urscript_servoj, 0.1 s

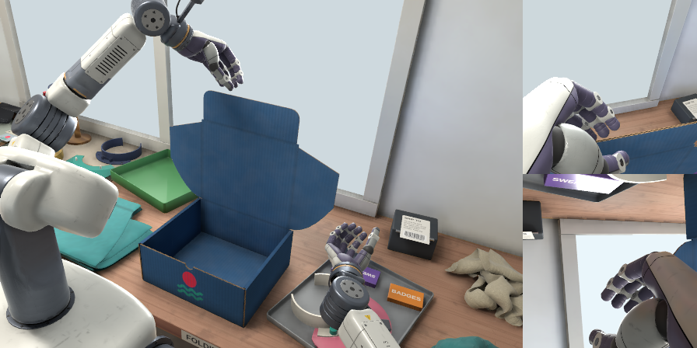R joints 45 79 -46 130 7 -36 -64, 588 -322 200, 89 -20 41, 44 61 -66, 33, tips 15 23 124, 21 71 125, 4 71 126, -12 71 122, -28 73 109. L joints 120 22 -64 64 88 -84 65, 610 38 469, 7 -60 -80, -100 -6 -3, 23, tips 15 -28 124, 21 -66 125, 4 -66 125, -12 -66 122, -27 -68 109. Torso joints 515. Camera -184 -413 739, 80 37 -48, 45 -89 6
servoj([0.7814, 1.3788, -0.7966, 2.2646, 0.1225, -0.6336, -1.1185]) # right
rq_move(168) # right
set_thumb([0.015, 0.023, 0.124]) # right
set_index([0.021, 0.071, 0.125]) # right
set_middle([0.004, 0.071, 0.126]) # right
set_ring([-0.012, 0.071, 0.122]) # right
set_little([-0.028, 0.073, 0.109]) # right
servoj([2.0900, 0.3837, -1.1219, 1.1241, 1.5366, -1.4616, 1.1331]) # left
rq_move(193) # left
set_thumb([0.015, -0.028, 0.124]) # left
set_index([0.021, -0.066, 0.125]) # left
set_middle([0.004, -0.066, 0.125]) # left
set_ring([-0.012, -0.066, 0.122]) # left
set_little([-0.027, -0.068, 0.109]) # left
set_torso([0.515])

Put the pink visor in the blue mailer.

servoj([0.8937, 1.3647, -0.7985, 2.2789, 0.5141, -0.7829, -1.1446]) # right
rq_move(167) # right
set_thumb([0.015, -0.027, 0.124]) # left
